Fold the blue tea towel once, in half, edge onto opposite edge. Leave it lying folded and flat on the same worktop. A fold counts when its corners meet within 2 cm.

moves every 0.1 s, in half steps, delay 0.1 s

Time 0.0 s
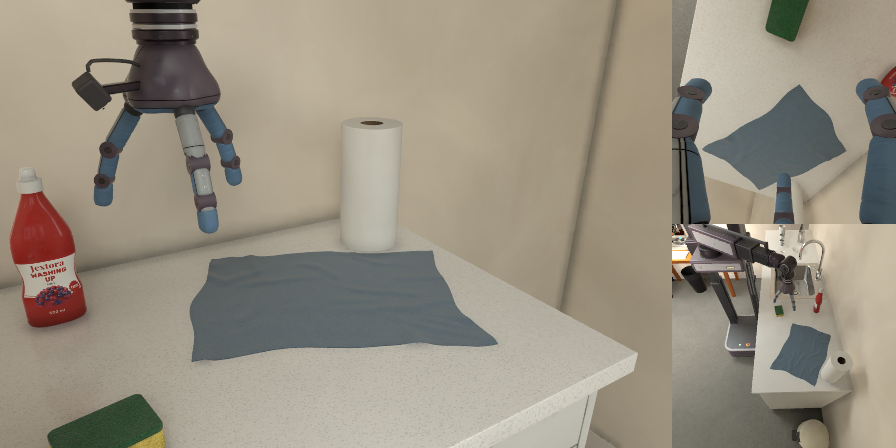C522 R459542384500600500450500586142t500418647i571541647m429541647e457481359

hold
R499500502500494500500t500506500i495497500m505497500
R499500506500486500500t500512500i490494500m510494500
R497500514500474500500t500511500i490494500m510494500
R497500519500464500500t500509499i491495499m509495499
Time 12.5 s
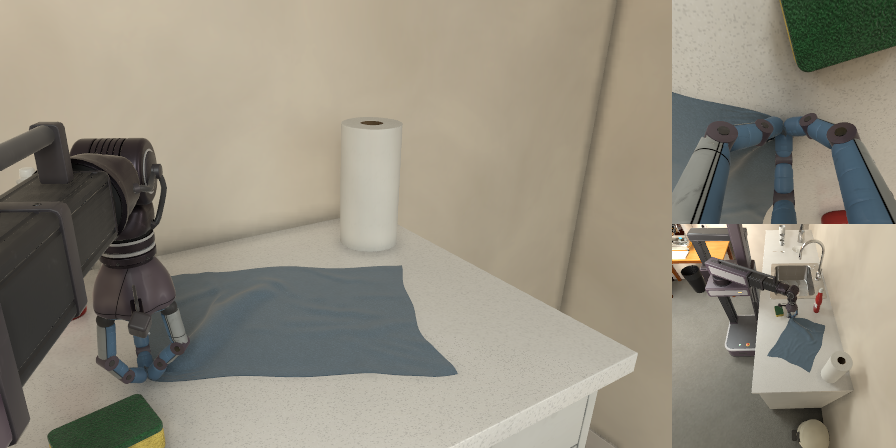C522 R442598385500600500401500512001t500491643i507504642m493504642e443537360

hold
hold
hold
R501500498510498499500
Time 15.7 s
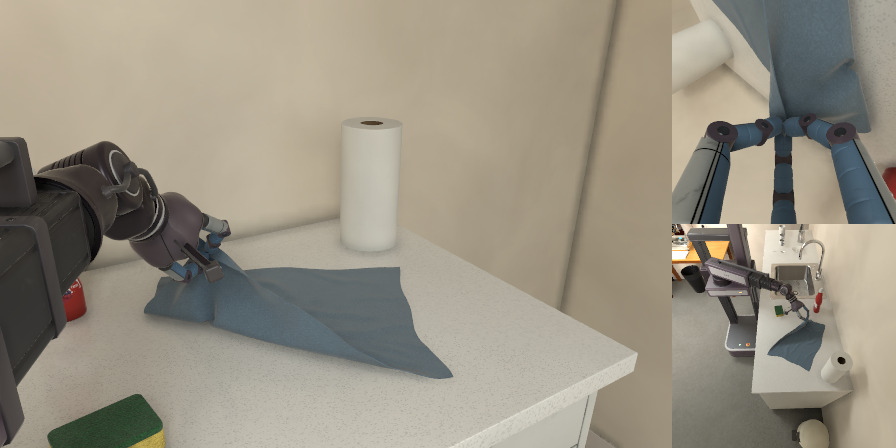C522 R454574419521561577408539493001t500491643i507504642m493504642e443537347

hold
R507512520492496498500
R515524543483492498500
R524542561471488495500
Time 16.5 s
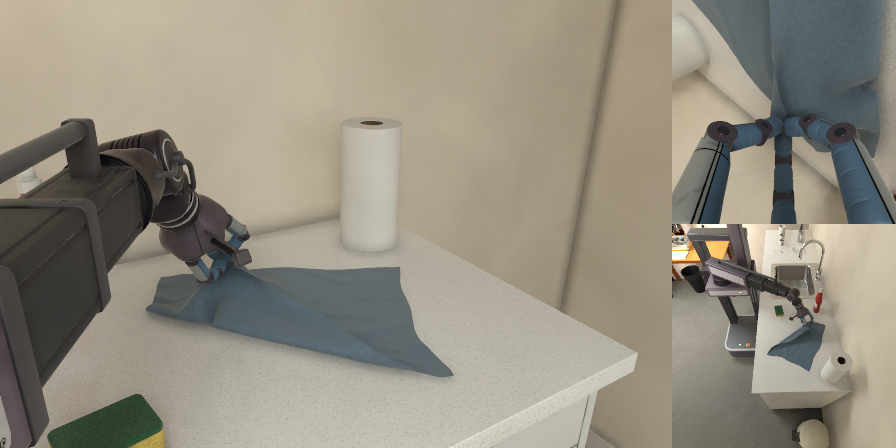C522 R458584430516576563410538478001t500491643i507504642m492504642e448537364

R510552528451488505500
R507548520451490505500
R505542516452490508500
R502536513451492510500
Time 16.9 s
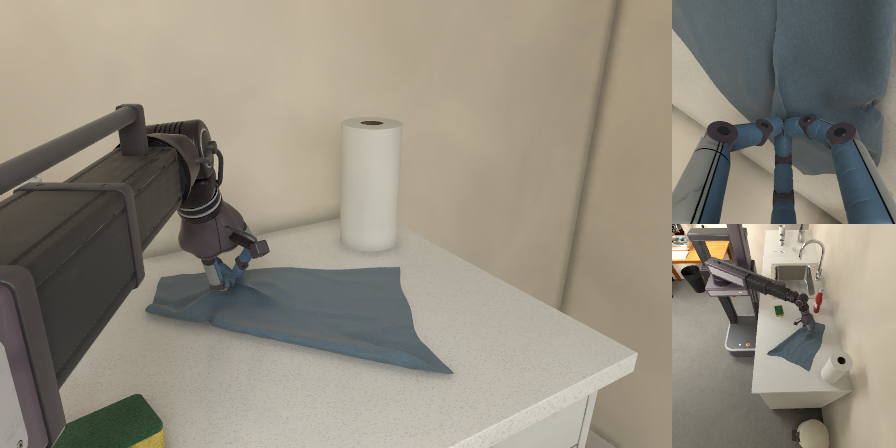C522 R459592434511590542411528463001t500491643i506504642m492504642e452537382

R503530511451492510500
R502524508452494512500
R503516506453496511500
R503510504460498510500
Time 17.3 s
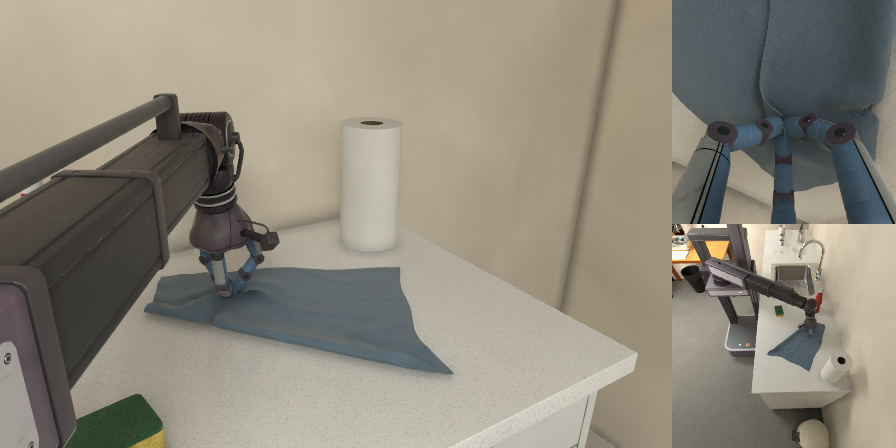C522 R459597435504598517412511455001t500491643i506504642m492504642e455537398

R503504504471498507500
R501502503482498504500
hold
hold
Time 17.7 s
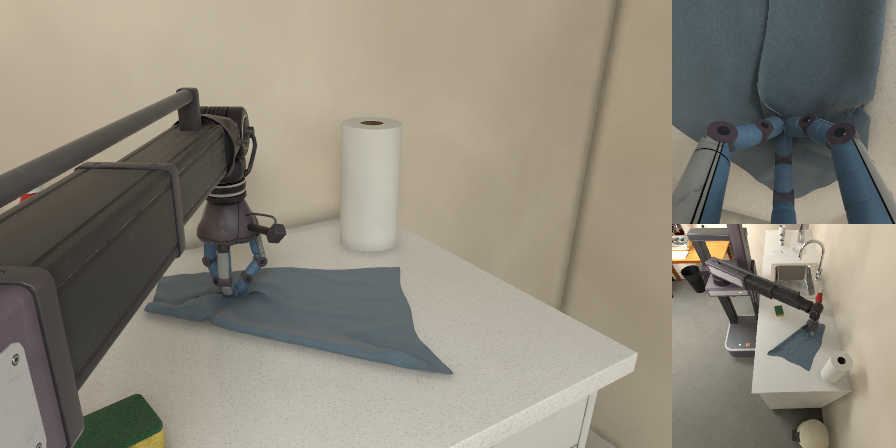C522 R460598435500600501412501453001t500491643i506504642m493504642e458537409

hold
hold
R500500500t500519487i476486480m525486479
Rt500506496i490494493m511494493
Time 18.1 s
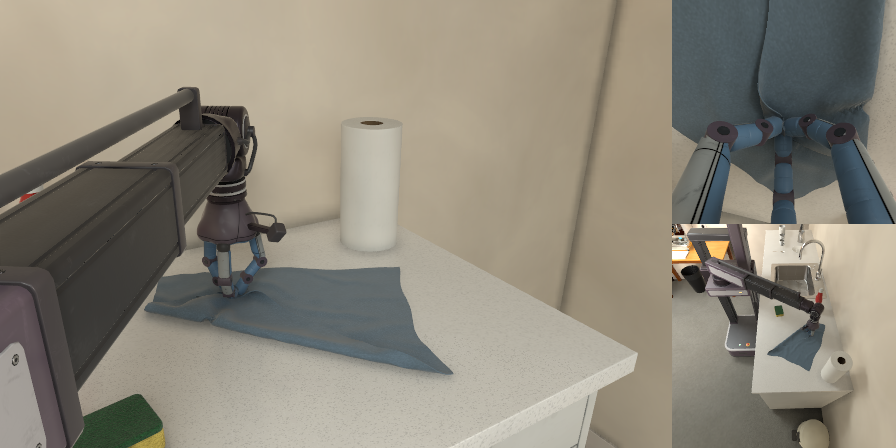C522 R460598435500600500412500452001t500491643i506504642m492504642e458537410

Rt500490502i508504502m493505502
Rt500485503i515509504m486509504
Rt500484503i517510505m484511504
Rt500492502i511506503m490507503
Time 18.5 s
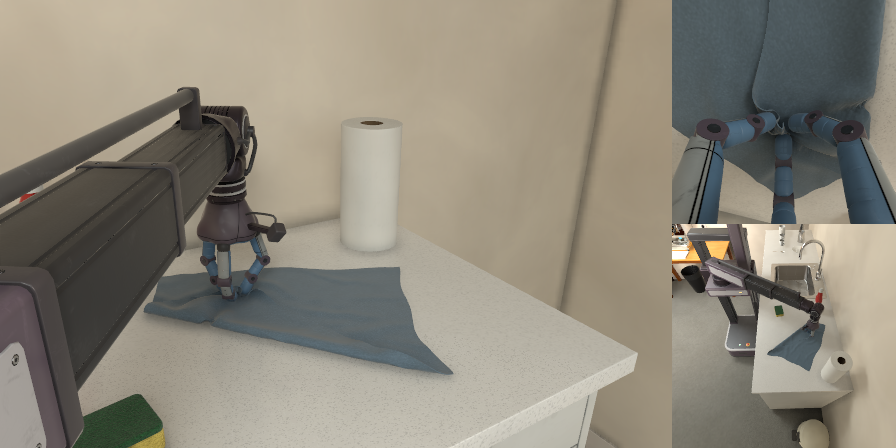C522 R460598435500600500412500452022t500479645i516509645m484509645e458537410

Rt500498501i504502501m496502501
hold
Rt500503499i495498499m504498499
Rt500507497i490495496m509495496
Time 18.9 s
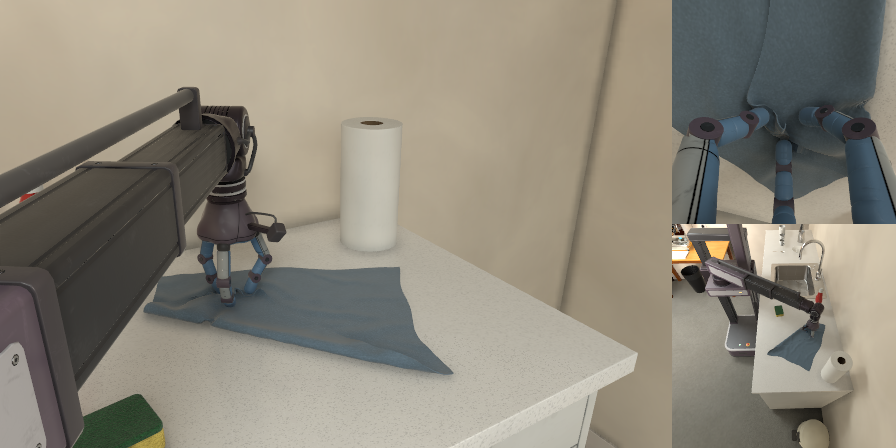C522 R460598435500600500412500452034t500475647i522513646m478512646e458537410

Rt500508497i489494496m511494496
Rt500504499i495497498m505497498
Rt500500501i500500501m500500501
Ri502501502
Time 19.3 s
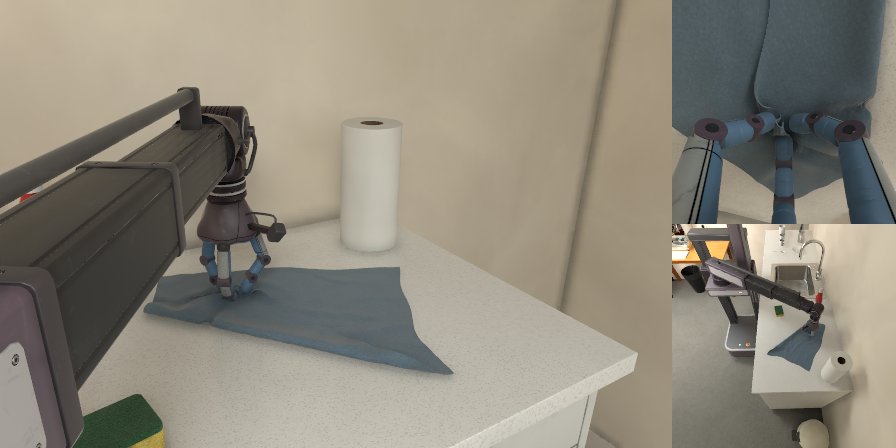C522 R460598435500600500412500452016t500482644i513508643m487507643e458537410

Rt500499501i503501502m497502502
Ri502501501
hold
Rt500499501i501501501m498501501
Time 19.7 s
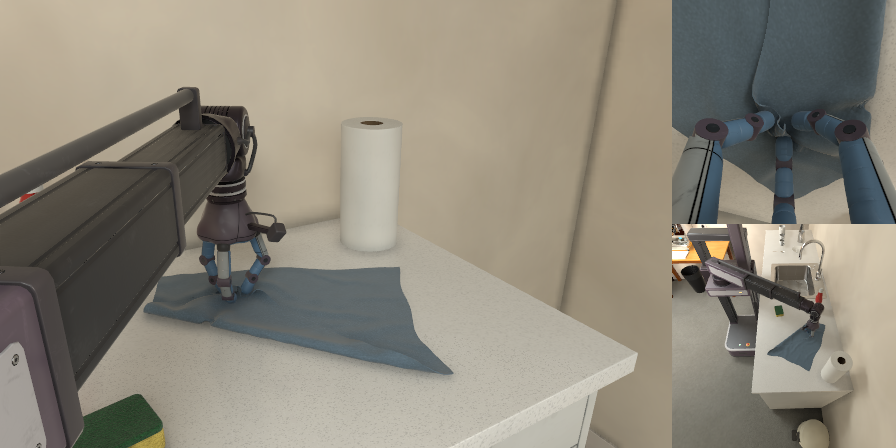C522 R460598435500600500412500452020t500480645i515509645m485509645e458537410

R500500500503502499500i502501501
R501500498509502496500
R500498496519500490500
R501494494529500484500
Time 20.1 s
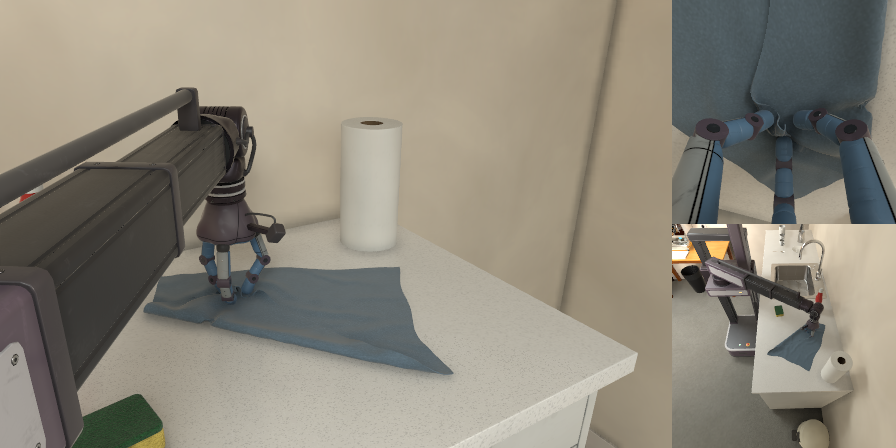C522 R460598435501600503412502453023t500480646i517510646m484509645e458537409

R501488494537500482500
R502480492543500480500
R506474489544500478500t500496500i504503500m495503501
R512466486545500477500
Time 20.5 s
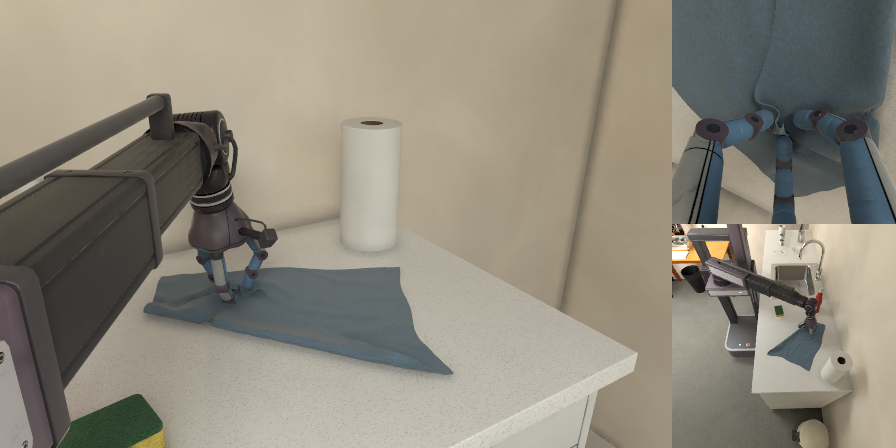C522 R460596435511597522413520455024t500479646i517510646m483510646e453537398

R520462481544502478500i504502501
R536458472544508483500
R550456463542516489500t500499500
R563460457539524499500
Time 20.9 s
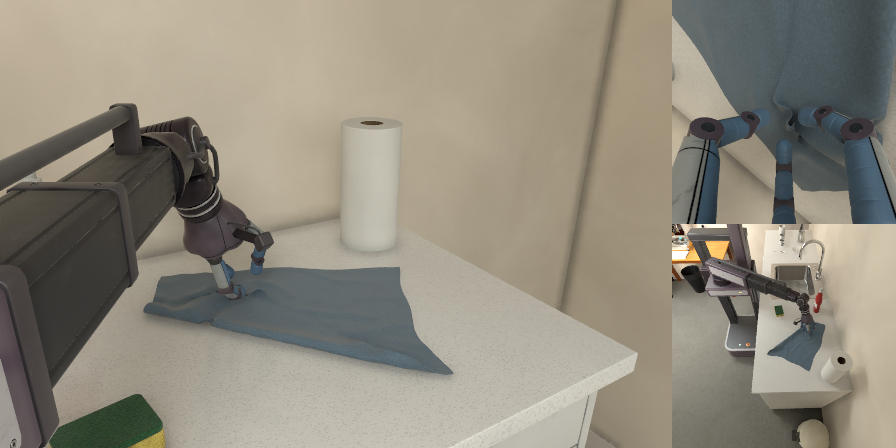C522 R464590432523587544415540465033t500476646i522512647m479512646e450537382

R567466452536530506500
R573474451529534514500
R575482450526538519500
R581490449521538523500
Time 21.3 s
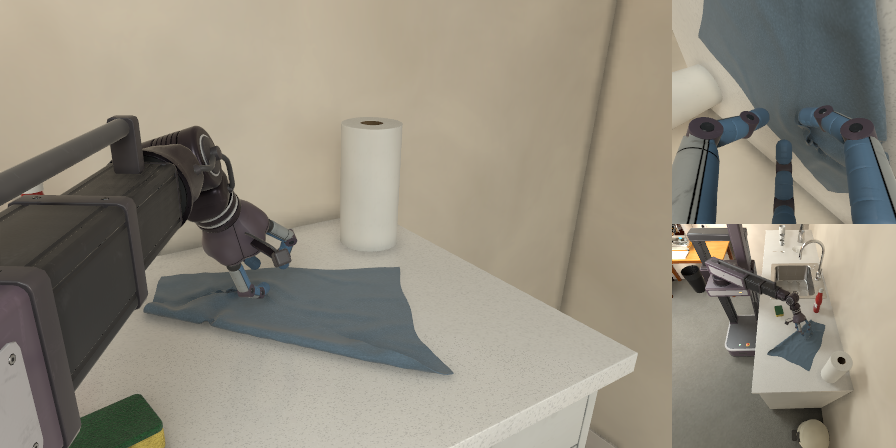C522 R475585425528578556410542487034t500475646i522512647m479512647e456537367

R584496446518538526500
R586500442514538528500
R589502442512538527500
R588504443511538529500
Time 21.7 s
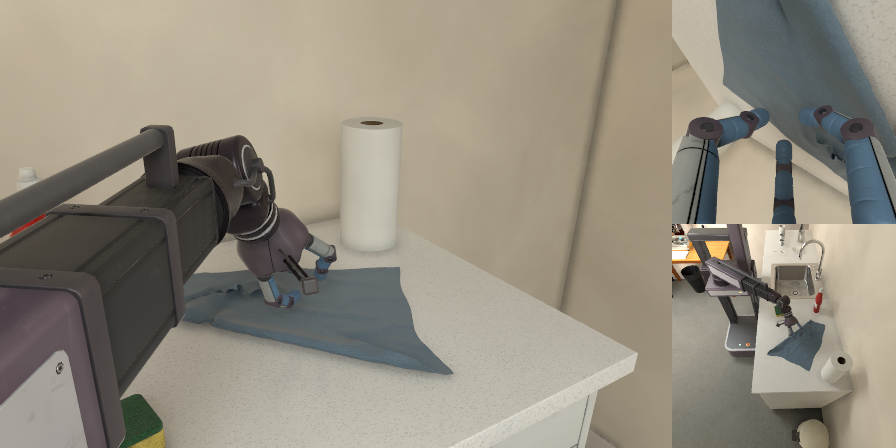C522 R489584417529577557405528510034t500475646i522512647m479512647e466537358

R588506443510538528500
R592506441509538530500
R595508438509540530500
R602508435509540530500
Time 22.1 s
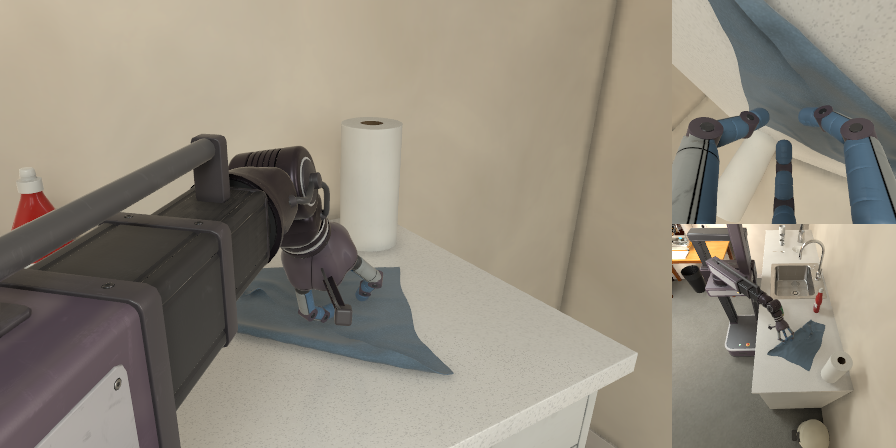C522 R503585407528578556406511531034t500475646i522512647m479512647e478537350

R607508433507540529500
R612510429505538528500
R609512430502536526500
R592510441502528522500
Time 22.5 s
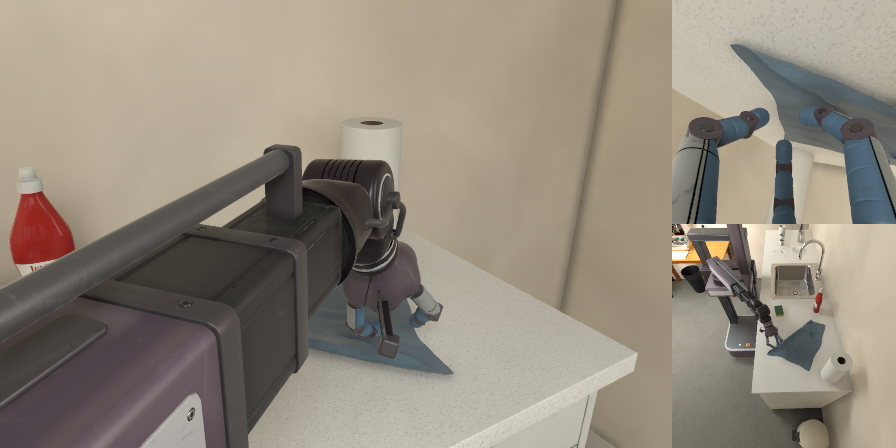C522 R520586396527581553414495551034t500475646i522512647m479512647e492537342

R567508457500520516500
R539504476
hold
hold
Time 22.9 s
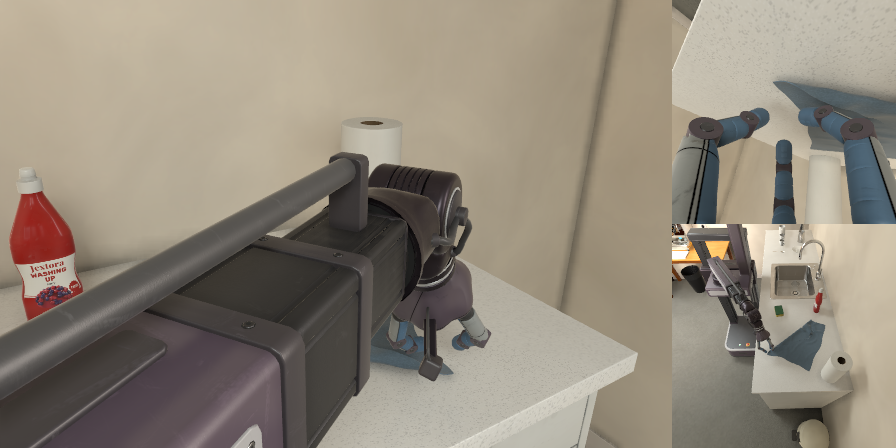C522 R530588390525583550421487560034t500475646i522512647m479512647e503537337

hold
R500500500
hold
R499504497496496498500
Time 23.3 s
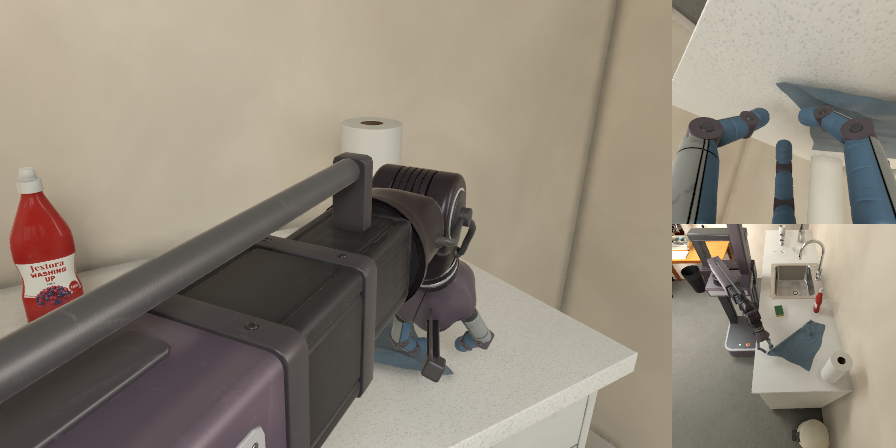C522 R531588389525583550421487561034t500475646i522512647m479512647e504537336

R500508496490490497500
R502514492484482496500
R505518491478474495500
R504522489473470494500
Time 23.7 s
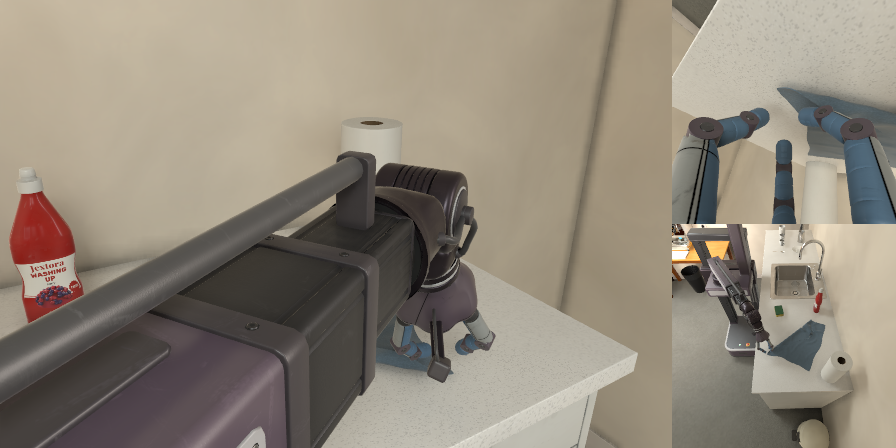C522 R531589388524585547418492556034t500475646i522512647m479512647e504537337

R504522489471470495500
R504526493469476503500
R504528497465486510500
R504528502464494516500
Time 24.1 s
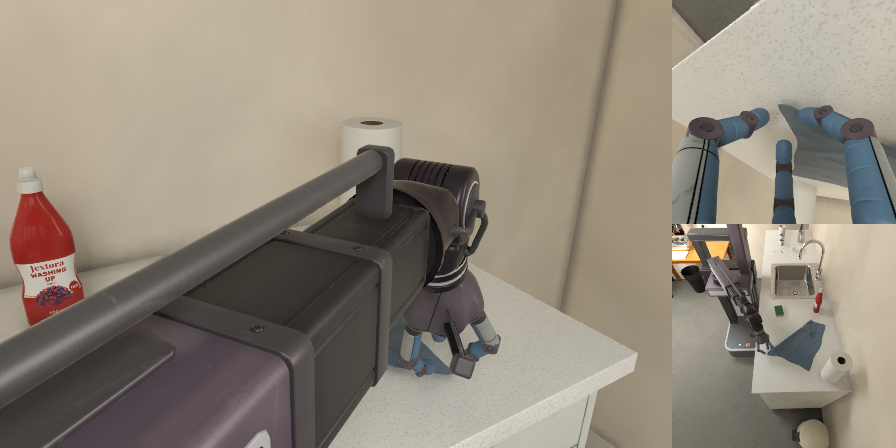C522 R531593387518592536410501544034t500475646i522512647m479512647e508537341

R503526504460498519500
R501520503460500519500
R503516504459500521500
R503510504465500517500
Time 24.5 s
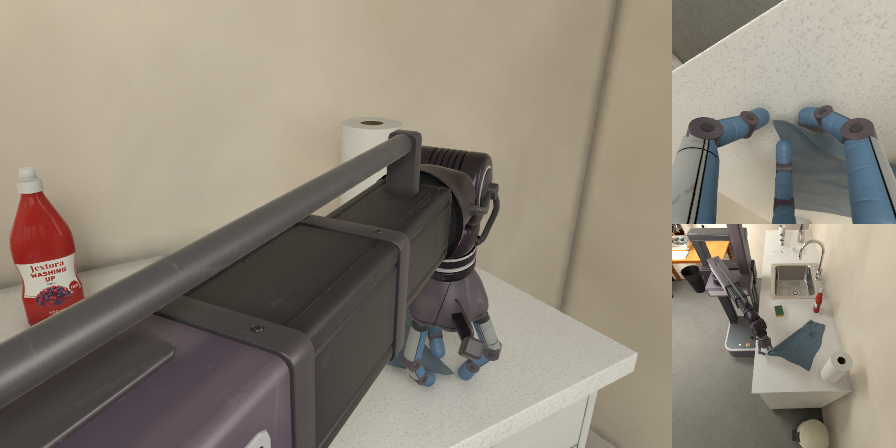C522 R531597386508598516409501542034t500475646i522512647m479512647e514537353

R503504504472500514500
R499502502484500509500
R500500500490500506500
hold
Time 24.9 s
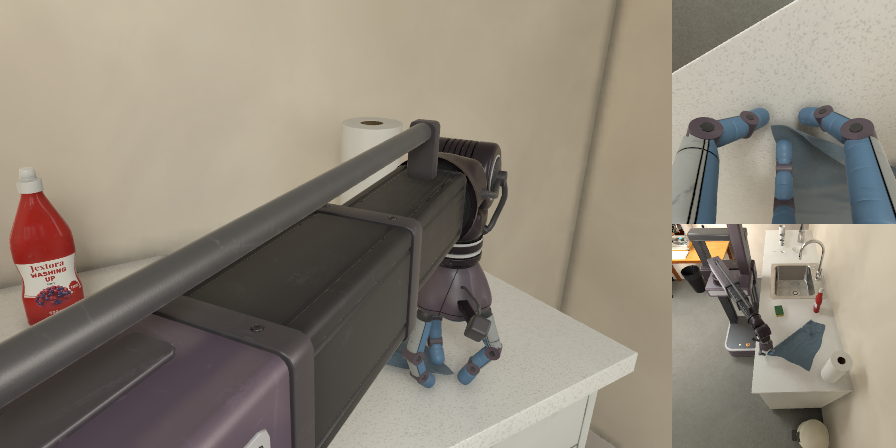C522 R531598386501600501409500542034t500475646i522512647m479512647e519537363

R500500500
hold
hold
hold
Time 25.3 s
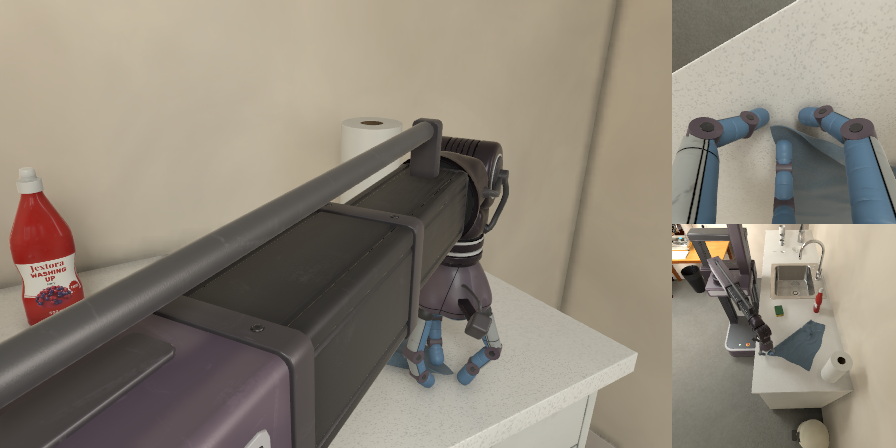C522 R531598386500600500409500542034t500475646i522512647m479512647e520537364

R500504500
R500508500
hold
hold
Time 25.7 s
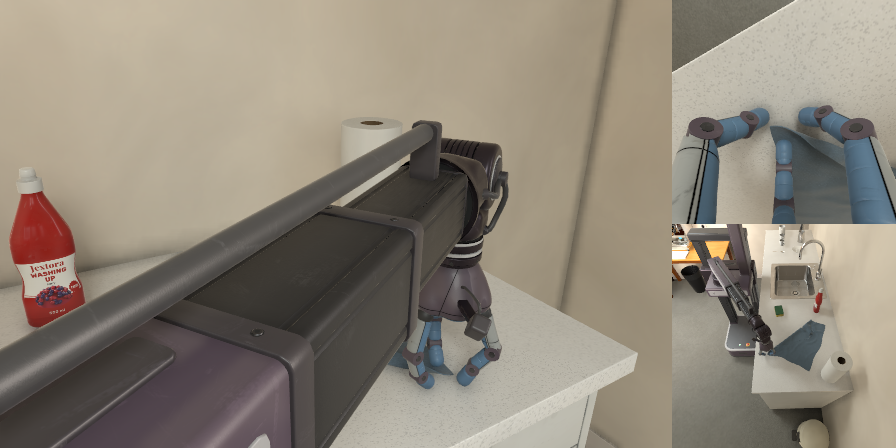C522 R531599386500600500409500542033t500475646i522512647m479512646e520537364

hold
hold
Rt500504500i496498500m502499501
R503502504m503499501
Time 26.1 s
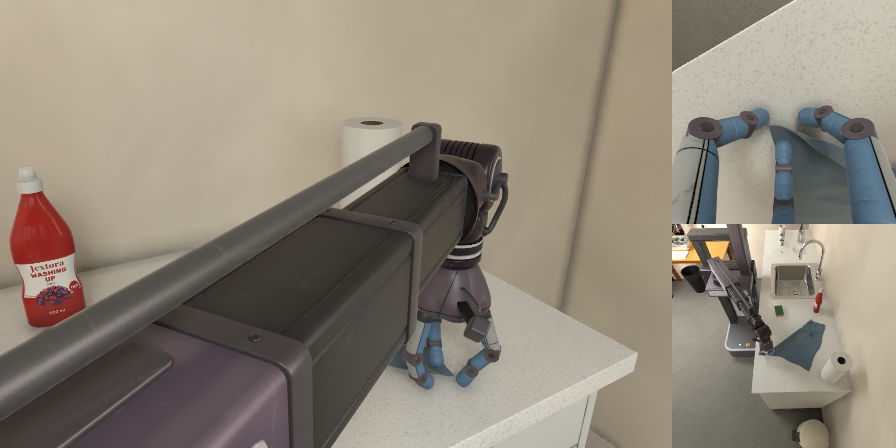C522 R531599386500600500409500542033t500475646i521512646m479512646e520538364

R501502507
R500502512t500504500i496498500m502499501
R499502513t500504500m502499501
R499502513i497499501
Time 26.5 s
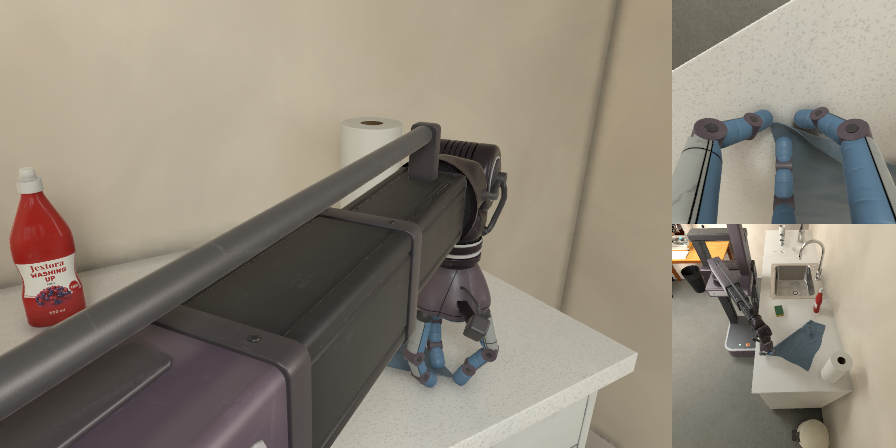C522 R531599387500600500409500542024t500479646i518510646m484509645e520538365

R499502513t500504501i497499501m502499502
R499502513i496499501
R500502516t500504500i496499500m502499501
R500504516t500505500i495499500m503499501
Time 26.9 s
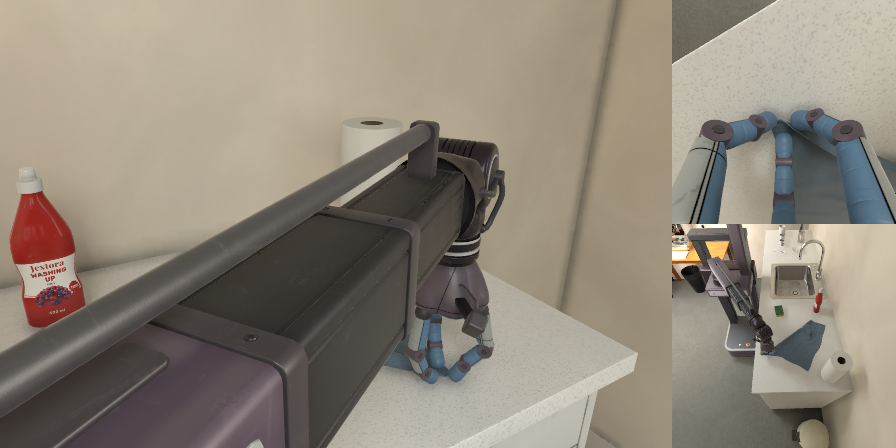C522 R531599388500600499409500542015t500483647i515507646m488507646e520538366

R500504516i496499500m502499501
R499502513t500504501i496499501m502499502
R499502513t500504501i496499501m502499502
Rt500504500m502499501
